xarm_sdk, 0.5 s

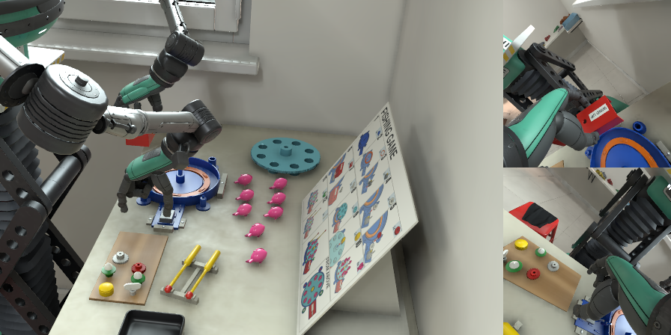R 287 -55 853, 0 1 -100, -100 -5 0, 46, tips 15 6 124, 15 90 126, 6 43 75, -10 40 66, -21 39 60. L 208 168 915, 0 -1 -100, 100 5 0, 47, tips 15 -16 124, 24 -78 126, 6 -78 126, -10 -43 56, -22 -42 51. Base. Camera 597 -1025 1549, -9 86 -51, 99 14 5
right.set_servo_cartesian([287.0, -55.4, 852.8, 179.9, 0.4, -87.4])
right.set_gripper_position(405)
right.move_thumb(14.9, 6.0, 124.4)
right.move_index(15.3, 90.4, 125.6)
right.move_middle(5.7, 43.2, 74.8)
right.move_ring(-9.8, 40.1, 66.0)
right.move_little(-21.2, 39.5, 59.8)
left.set_servo_cartesian([208.4, 167.7, 914.7, -179.8, 0.7, 92.9])
left.set_gripper_position(412)
left.move_thumb(15.4, -16.2, 124.4)
left.move_index(24.4, -77.8, 125.6)
left.move_middle(6.0, -77.7, 125.6)
left.move_ring(-9.9, -42.8, 56.1)
left.move_little(-21.9, -42.0, 50.8)
base.move(0.0, 0.0, 0.0)

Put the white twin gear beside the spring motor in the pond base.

right.set_servo_cartesian([257.9, -133.3, 829.8, 180.1, 0.6, -87.4])
right.set_gripper_position(218)
right.move_thumb(14.9, 18.6, 124.5)
right.move_index(15.3, 77.0, 125.6)
right.move_middle(5.7, 43.2, 74.6)
right.move_little(-21.2, 39.5, 58.8)
left.set_servo_cartesian([208.3, 167.5, 914.8, -179.8, 0.7, 92.9])
left.set_gripper_position(280)
left.move_thumb(17.2, -37.6, 120.1)
left.move_index(23.6, -67.0, 124.2)
left.move_middle(5.5, -67.1, 123.2)
left.move_ring(-10.0, -43.0, 56.1)
left.move_little(-21.6, -42.0, 50.7)
base.move(-0.1, 0.0, 0.0)
